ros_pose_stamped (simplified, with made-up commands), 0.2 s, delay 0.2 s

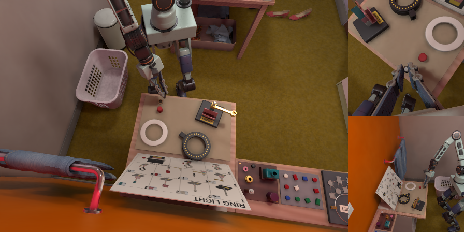R 409 -79 880, 36 23 -90, 53 -85 0, 13. Base. Camera 831 -93 1648, -35 5 -94, 20 98 -2
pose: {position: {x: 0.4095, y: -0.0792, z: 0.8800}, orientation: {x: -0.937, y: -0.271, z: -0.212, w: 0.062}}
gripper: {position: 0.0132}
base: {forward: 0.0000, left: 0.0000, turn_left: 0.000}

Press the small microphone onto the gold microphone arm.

pose: {position: {x: 0.4696, y: -0.0296, z: 0.9188}, orientation: {x: -0.945, y: -0.246, z: -0.211, w: 0.053}}
gripper: {position: 0.0085}
base: {forward: -0.0001, left: 0.0000, turn_left: 0.000}
